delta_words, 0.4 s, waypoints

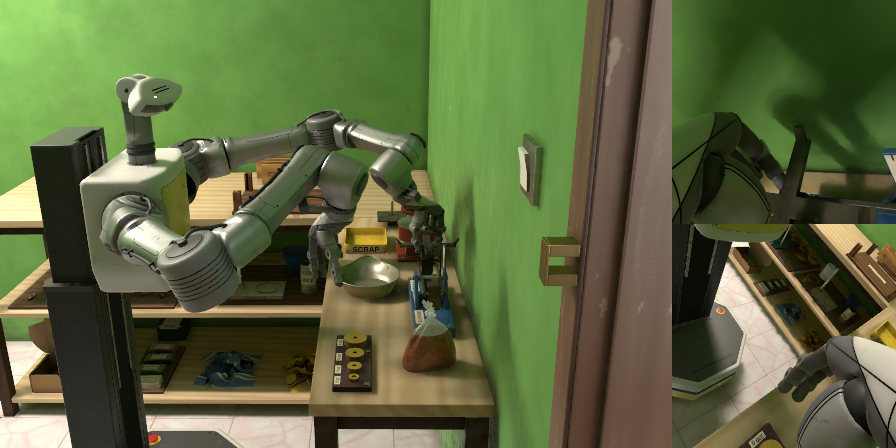R -32 568 1308, 7 98 -18, -36 19 91, 81, tips 11 3 134, 26 100 136, 6 101 135, -11 43 72. L 211 626 1618, 0 100 -1, -82 0 -58, 24, tips 14 -23 134, 17 -77 135, 7 -48 68, -11 -47 60. Base. Camera 1556, -1 33 94, 100 3 0

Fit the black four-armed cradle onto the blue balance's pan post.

R right 2 down 17 away 59 tipnear 3 ccw 17 tipright 1 close 31t503517500i500483500m500482500r500500501 L left 1 up 31 away 9 tipaway 0 open 9t499505500i500494500m500501506r500502505 B500500500
